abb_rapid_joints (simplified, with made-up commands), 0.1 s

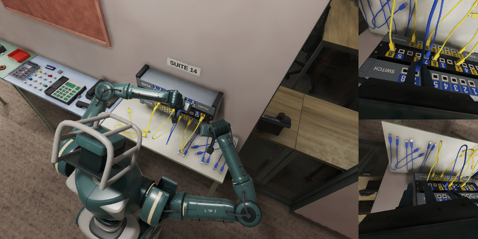R joints 138 70 -104 115 108 -87 24, 418 -279 1103, 41 18 -89, -39 92 1, 26. L joints 122 -2 -102 74 94 -78 76, 527 -88 1062, 51 -1 -86, 1 100 0, 14. Torso joints 309. Base. Camera -128 -345 1929, 54 23 -81, 44 -90 4
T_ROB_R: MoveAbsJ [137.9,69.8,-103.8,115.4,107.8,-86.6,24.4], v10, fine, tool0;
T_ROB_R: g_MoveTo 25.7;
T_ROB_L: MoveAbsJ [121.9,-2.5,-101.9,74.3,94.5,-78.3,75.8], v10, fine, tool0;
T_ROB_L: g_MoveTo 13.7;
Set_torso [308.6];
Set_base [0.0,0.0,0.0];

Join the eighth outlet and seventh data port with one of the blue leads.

T_ROB_R: MoveAbsJ [138.4,71.4,-103.2,114.9,108.1,-88.7,22.7], v150, fine, tool0;
T_ROB_L: MoveAbsJ [120.5,-3.0,-102.2,71.8,93.5,-77.5,73.8], v150, fine, tool0;
T_ROB_L: g_MoveTo 0.0;
Set_base [0.3,0.1,0.0];
